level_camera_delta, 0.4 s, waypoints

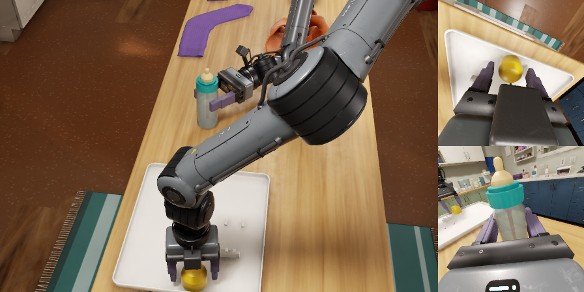R -29 862 1056, -79 0 -61, -61 0 79, 56. L -46 906 568, 0 100 0, -100 0 -5, 70. Camera 947, 0 70 71, 100 0 0

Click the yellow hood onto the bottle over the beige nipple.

R500500500500500500495 L501515500500500500500
